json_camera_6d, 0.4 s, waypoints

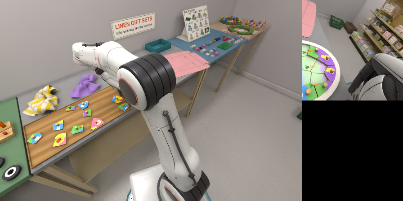R -133 -30 720, 6 67 74, 98 8 -15, 7, tips 21 46 176, 22 87 178, 9 62 105, -14 57 94, -30 55 85. Base. Camera 583, 0 -68 -74
{"arm": {"position": [-0.133, -0.030, 0.720], "rotation": [0.163, -0.738, 0.655, 0.985, 0.081, -0.154], "gripper": 0.007, "thumb": [0.021, 0.046, 0.176], "index": [0.022, 0.087, 0.178], "middle": [0.009, 0.062, 0.105], "ring": [-0.014, 0.057, 0.094], "little": [-0.030, 0.055, 0.085]}, "base": [0.000, 0.000, 0.000]}

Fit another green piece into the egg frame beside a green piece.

{"arm": {"position": [-0.161, 0.005, 0.710], "rotation": [0.170, -0.730, 0.662, 0.984, 0.089, -0.156], "gripper": 0.006, "thumb": [0.022, 0.046, 0.176], "index": [0.021, 0.086, 0.178], "middle": [0.009, 0.062, 0.106], "ring": [-0.014, 0.057, 0.094], "little": [-0.030, 0.055, 0.085]}, "base": [0.000, 0.000, -0.001]}
